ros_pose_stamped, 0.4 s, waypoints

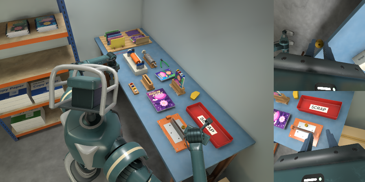R 460 -277 1058, 63 18 -76, 26 -97 -1, 40. L 466 547 876, 0 0 -100, 99 15 0, 25. Base. Camera -121 -490 1898, 44 55 -71, 78 -62 0
right_pose: {position: {x: 0.4597, y: -0.2770, z: 1.0576}, orientation: {x: -0.930, y: -0.120, z: -0.344, w: 0.052}}
right_gripper: {position: 0.0404}
left_pose: {position: {x: 0.4662, y: 0.5473, z: 0.8759}, orientation: {x: -0.654, y: -0.757, z: -0.002, w: 0.000}}
left_gripper: {position: 0.0248}
base: {forward: 0.0000, left: 0.0000, turn_left: 0.000}

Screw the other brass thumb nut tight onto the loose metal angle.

right_pose: {position: {x: 0.4596, y: -0.2769, z: 1.0577}, orientation: {x: -0.930, y: -0.120, z: -0.344, w: 0.052}}
left_pose: {position: {x: 0.4663, y: 0.5475, z: 0.8758}, orientation: {x: -0.654, y: -0.757, z: -0.002, w: 0.000}}
left_gripper: {position: 0.0000}
base: {forward: -0.0355, left: -0.0560, turn_left: 0.001}
